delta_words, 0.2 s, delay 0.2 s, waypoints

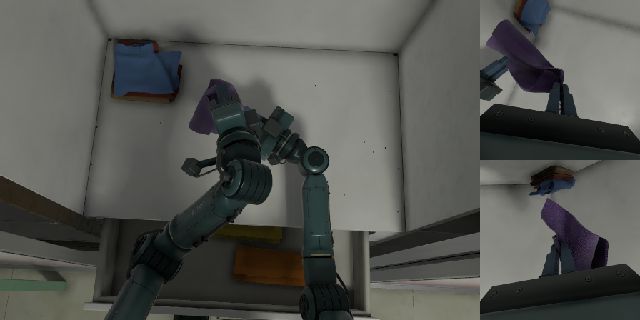R 1 966 388, -81 -6 58, -58 -1 -82, 6. L -21 764 338, -19 44 88, -22 -89 40, 4. Base. Camera 1916, 1 96 27, 100 -1 0

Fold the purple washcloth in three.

R right 12 up 3 away 2 tipaway 1 tipright 5 open 1 L left 7 down 2 away 4 tipnear 1 cw 2 close 2 B499500500
